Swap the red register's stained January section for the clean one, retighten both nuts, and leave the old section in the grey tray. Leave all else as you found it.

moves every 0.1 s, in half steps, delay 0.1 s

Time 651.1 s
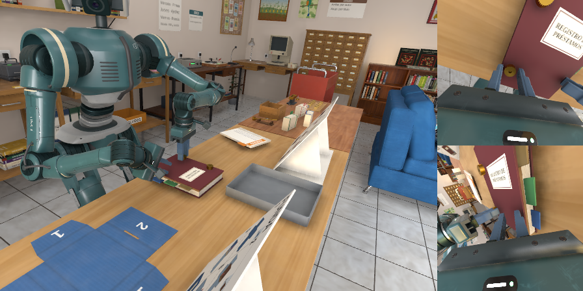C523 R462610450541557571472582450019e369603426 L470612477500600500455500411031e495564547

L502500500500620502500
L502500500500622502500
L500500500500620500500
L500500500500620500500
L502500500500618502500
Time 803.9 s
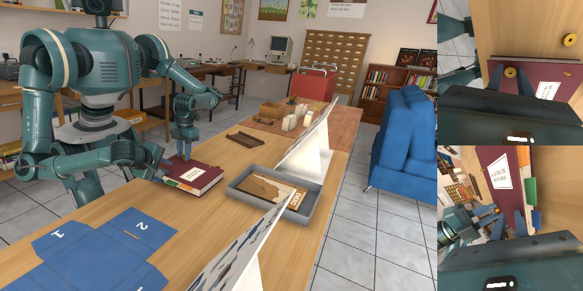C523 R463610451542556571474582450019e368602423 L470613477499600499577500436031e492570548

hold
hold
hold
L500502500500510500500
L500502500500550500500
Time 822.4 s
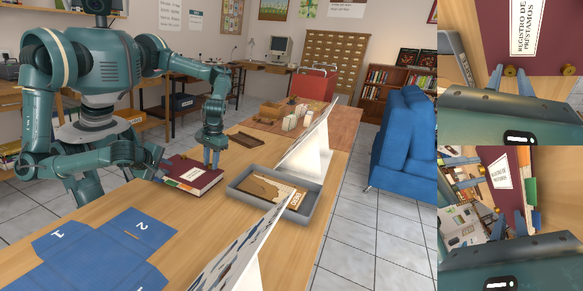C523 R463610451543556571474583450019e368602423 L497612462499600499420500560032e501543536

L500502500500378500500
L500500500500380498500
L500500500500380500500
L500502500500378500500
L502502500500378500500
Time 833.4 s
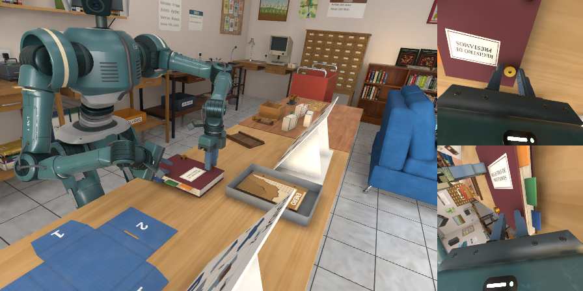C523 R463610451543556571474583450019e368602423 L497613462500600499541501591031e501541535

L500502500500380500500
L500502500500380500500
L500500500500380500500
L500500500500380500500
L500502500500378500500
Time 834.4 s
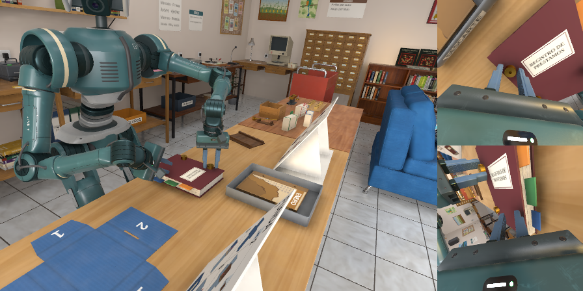C523 R463610451543556571474583450019e368602423 L497613462500600499403499475031e500545536

L502502500500380500500e498506502
L500500500500382500500
L500500500500380500500
L500502500500378500500
L502500500500380500500
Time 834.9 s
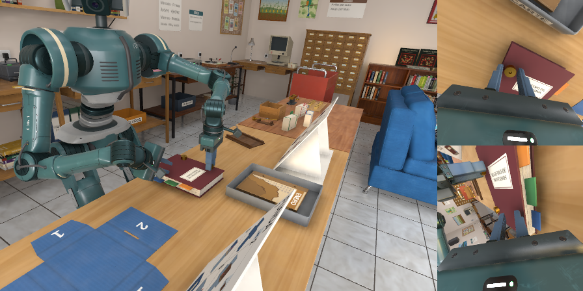C523 R463610451543556571474583450019e368602423 L497613462500600499480499402031e500548537

L500500500502380500500
L500500500502380500500
L500502498500380500500
L500502500500408500500e498508500
L500500500500454500500
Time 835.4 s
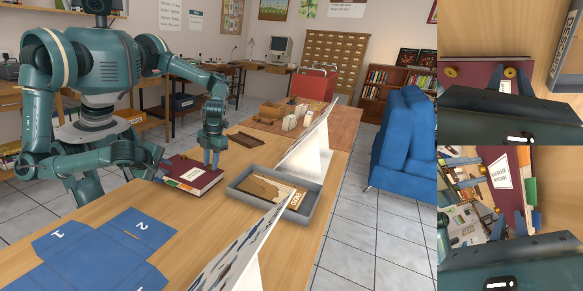C523 R463610451543556571474583450019e368602423 L497613462500600499578500438031e499552537

hold
hold
hold
L502500498500500500489
hold
L500500500
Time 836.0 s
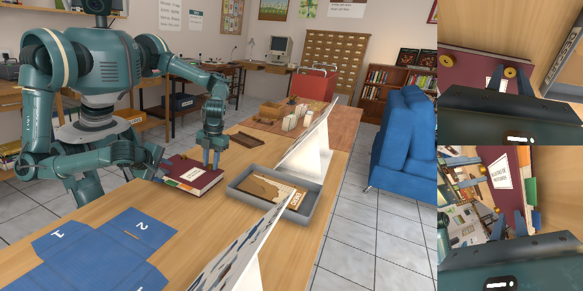C523 R463610451543556571474583450019e368602423 L497613462500600499585500447026e499552537

hold
L500500500500528500500
L500500500500574500495
L500500500500608500500
L500500500500618500500
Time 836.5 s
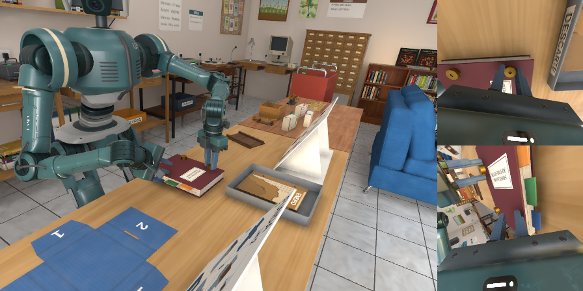C523 R463610451543556571474583450019e368602423 L497613462500600499561500421023e499552537

L500500500500618500500
L500500500500620500500
L500500500500620500500
L500500500500620500500
L502500500500622500500
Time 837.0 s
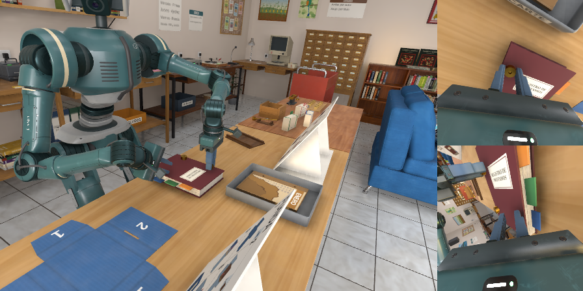C523 R463610451543556571474583450019e368602423 L497613462500600499456499410023e500548537

L502500500500622500500
L502500500500620500500
L502500500500620500500
L502500500500620500500
L502500500500620500500
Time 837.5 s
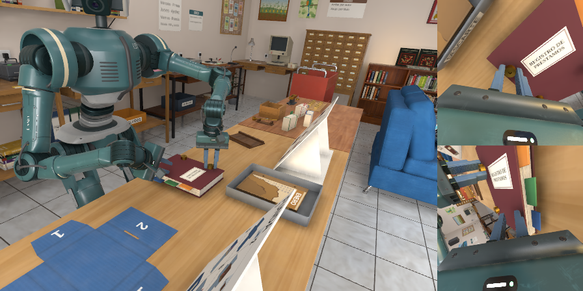C523 R463610451543556571474583450019e368602423 L497613462500600499400500502023e500545536

L502500500500620500500
L502500500502620500500
L502500500502620500500
L502500500500620500500
L502500500500620500500
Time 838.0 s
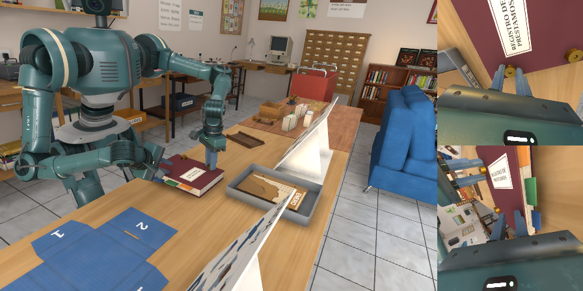C523 R463610451543556571474583450019e368602423 L497613462500600499458501591023e501543536

L502500500500620500500
L502500500500622500500
L502500500500622500500
L502500500500622500500
L502500500500620500500
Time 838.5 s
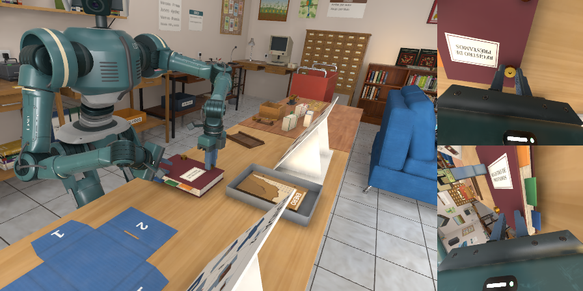C523 R463610451543556571474583450019e368602423 L497613462499600499563501577023e501541535

L502500500500594500510e501486494
L502500498500544500508
L502500498500512500500
hold
L498500500500474500500
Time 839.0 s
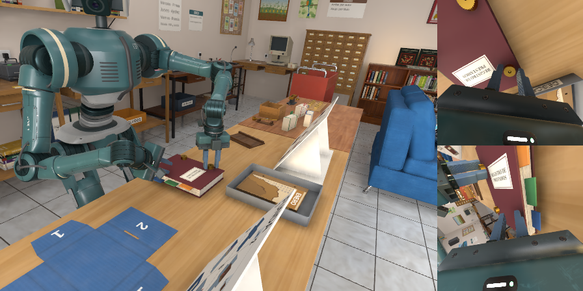C523 R463610451543556571474583450019e368602423 L497613462499600499594501534031e501539535

L498500500500428500500
L500502500500396500500
L502502500500386500500
L502500500500384500500
L500500500500384500500
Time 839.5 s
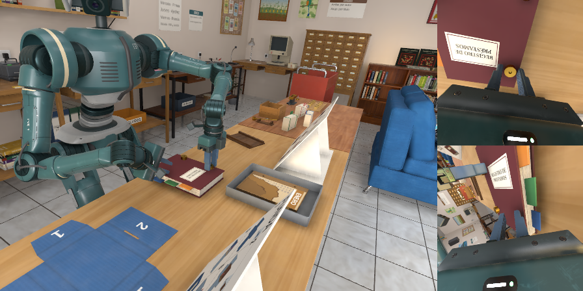C523 R463610451543556571474583450019e368602423 L497613462500600499544501590031e501540535

L500500500500384500500
L500500500500386500500
L500502500500386500500
L500502500500386500500
L500500500500384500500
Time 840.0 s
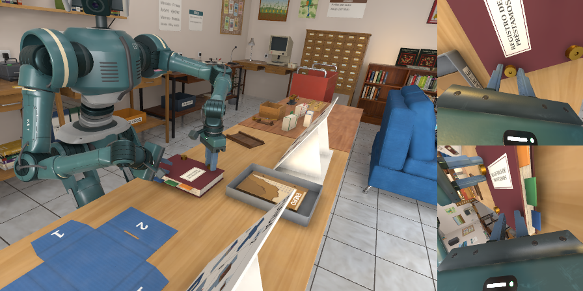C523 R463610451543556571474583450019e368602423 L497613462500600499443500582031e501542535

L500500500500384500500
L500500500500386500500
L500500500500384500500
L500500500500384500500
L500502500500386500500
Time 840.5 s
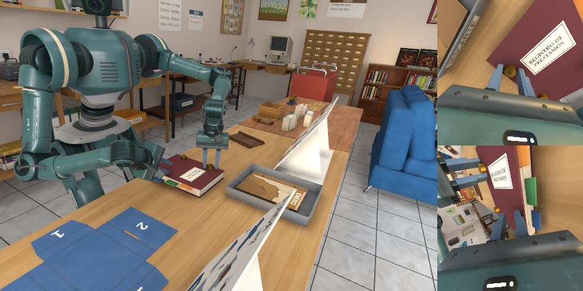C523 R463610451543556571474583450019e368602423 L497613462499600499401499489031e501545536

L500502500500384500500e500502500
L502500500500386500500
L502500500500386500500
L500502500502388500500
L500500498502384500500
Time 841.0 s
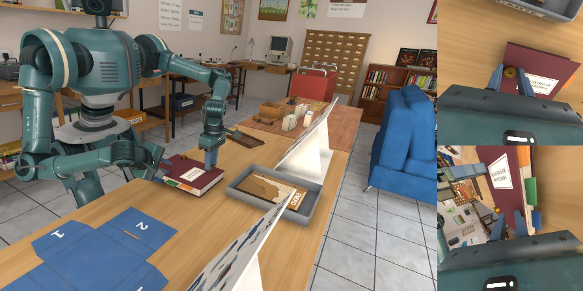C523 R463610451543556571474583450019e368602423 L497613462499600499462499408031e500547537

L500500498500384500500
L500500500500388498500
L500502502500386500500
L500502500500386500500
L500502500500386500500
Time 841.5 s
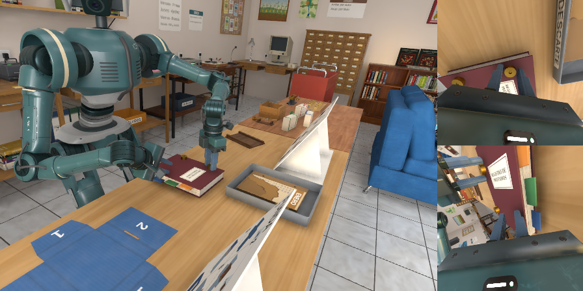C523 R463610451543556571474583450019e368602423 L497613462500600499563499422031e499551537

L500500498500410500469
L500500500500456500500
hold
hold
L500500500500528500500
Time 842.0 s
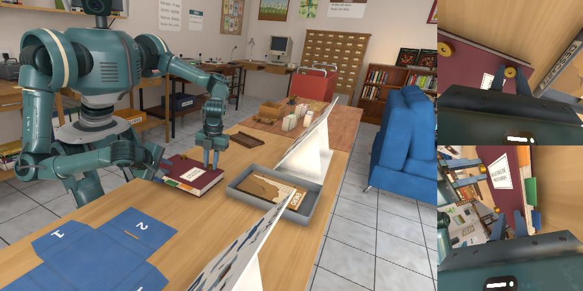C523 R463610451543556571474583451019e368602423 L497613462500600499593500464023e499553537

L500500500500574500500
L500500500500606500500
L500500500500618500500
L500500500500618500500
L500500500500618500500
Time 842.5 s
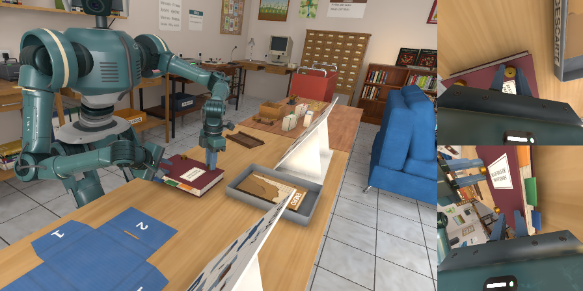C523 R463610451543556571474583450019e368602423 L497613462500600499539499408023e499551537

L500500500500620500500
L500500500500618500500
L502500500500620500500
L502500500500618500500
L502500500500618500500
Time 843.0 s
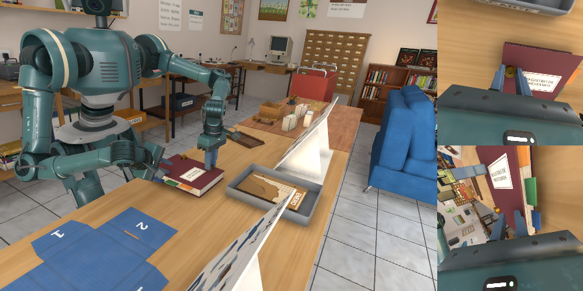C523 R463610451543556571474583450019e368602423 L497613462499600499436499423023e500548537

L502500500500620500500
L502500500500618500500e503480494
L502500500500618500500
L502498500500618500500
L502498500500618500500
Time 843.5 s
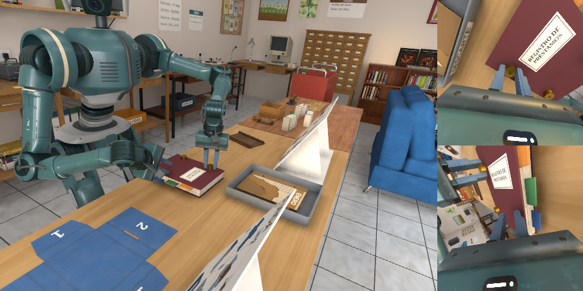C523 R463610451543556571474583450019e368602423 L497613462499600499403500523023e501544536

L502498500500620500500
L502498500500616500500
L502498500500618500500
L502498500500618500500
L502498500500608500500
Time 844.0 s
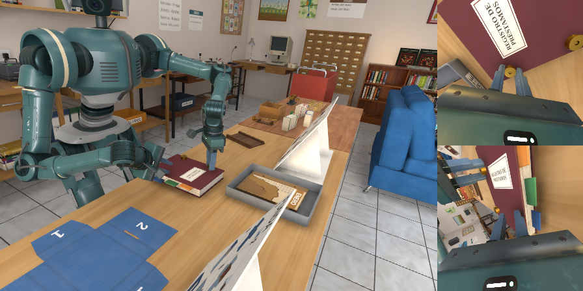C523 R463610451543556571474583451019e368602423 L497613462499600499477501597023e501542535

L502498500500586500500
L502498500500560500500
L502498500500528500500
hold
hold
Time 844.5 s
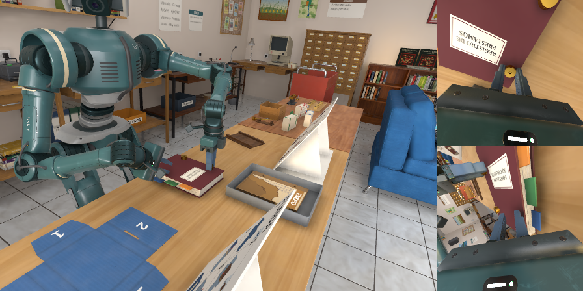C523 R463610451543556571474583451019e368602423 L497613462499600499532501595023e501541535

L502498500500536500500
L502498500500572500500
L502498500500588500500
L502498500500588500500
L502498500500588500500
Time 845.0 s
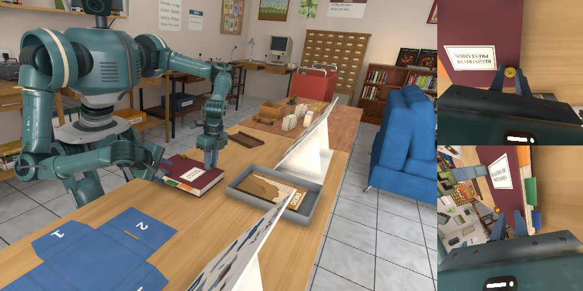C523 R463610451543556571474583451019e368602423 L497613462499600499574501568023e501540535

L502498500500586500500
L502498500500566498500
L502498500500544498500
L502498500500524500500
hold
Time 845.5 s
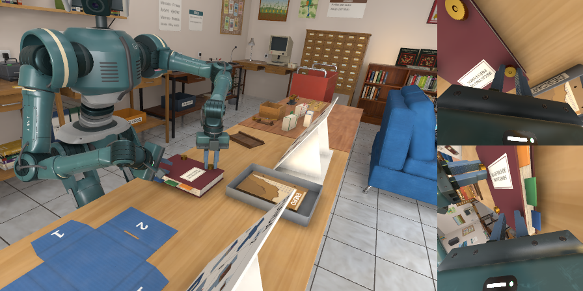C523 R463610451543556571474583451019e368602423 L497613462499600499599501516023e501540535

hold
L502498500500502500518
hold
L500500500
hold
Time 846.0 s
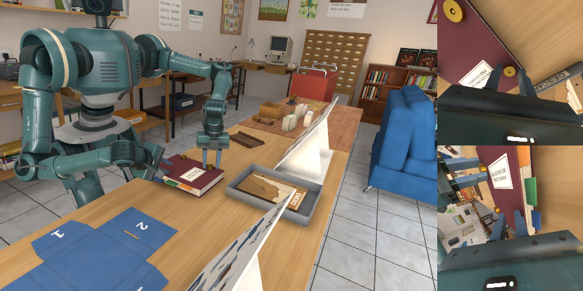C523 R463610451543556571474583450019e368602423 L497613462499600499599501514040e501539535

hold
R500502500 L500496500
R498496498 L500490500
R496482497 L498478500498496498500
R491468493500500500530 L496470502496494499510
R480456484 L495462507490488497500
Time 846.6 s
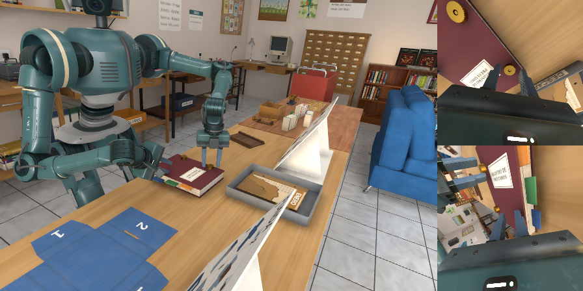C523 R462609450542556571474583450020e368602422 L497611462500600498599501515040e502538536

R465450476 L493458511481480496500
R452446468 L490454515473472495500
R443446461e467484476 L488456520469468494500
R440446457 L488454520467466492500
R440448457500498500500 L487454522467466492500
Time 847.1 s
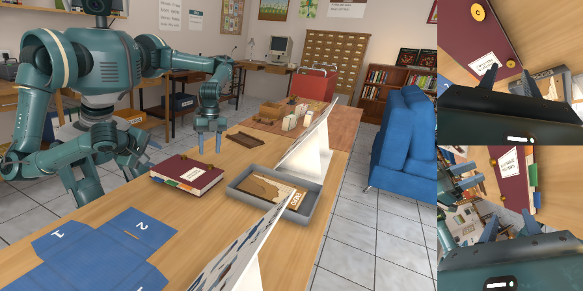C523 R452595443543556571473583450050e362598416 L494599465506598480594501535050e503534550

R445450461 L487454522467464494500
R452456468 L489454522467464494500
R467470478 L490460519469468494500
R480484484 L492466517473474495500
R489492491 L496476513481482496500
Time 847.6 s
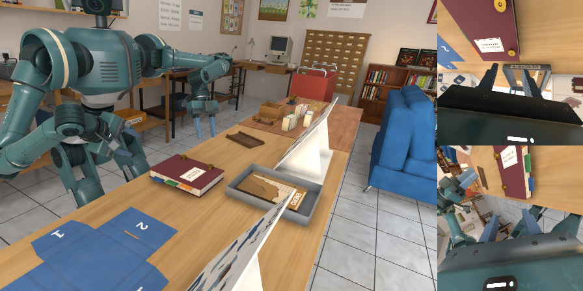C523 R439583434542556571474583450050e354593410 L491587471523587456579511561050e502533567

L497484508490488497500
L499492504496494499500
L500498500498498500500
Le500496498
L500502500
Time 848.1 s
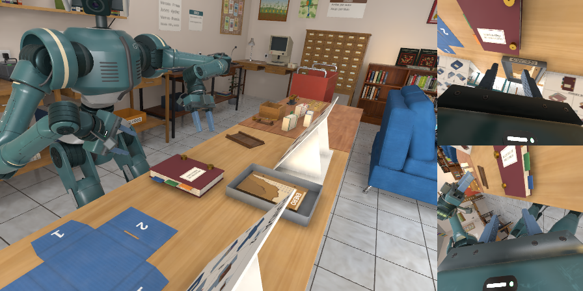C523 R437582432542556571473583451050e353593409 L490583473529581450572516567050e501534571

hold
hold
L500500500
hold
hold
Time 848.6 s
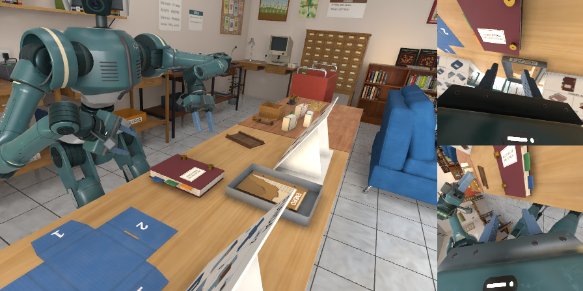C523 R437582432542556571473583451050e353593409 L490583473529581450572516567050e501534571

hold
hold
hold
hold
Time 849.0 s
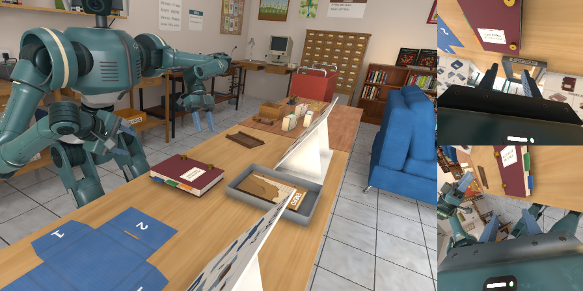C523 R437582432542556571473583451050e353593409 L490583473529582450572516567050e501534571

hold
hold
hold
hold
hold
R500500500498500500500
done
